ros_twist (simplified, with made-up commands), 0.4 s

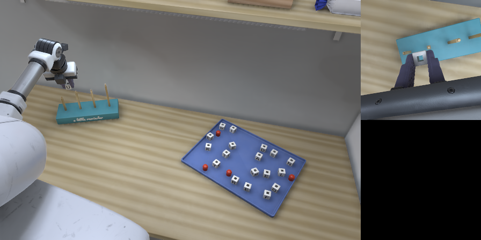R 805 459 183, 35 20 -92, 50 -87 0, 21. Base. Camera 91 -289 867, 69 26 -68, 36 -93 2

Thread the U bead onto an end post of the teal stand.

twist: {linear: {x: -0.018, y: 0.096, z: -0.077}, angular: {x: 0.01, y: -0.02, z: 0.04}}
gripper: {position: 0.000}
cmd_vel: {linear: {x: 0.000, y: 0.000}, angular: {z: 0.000}}
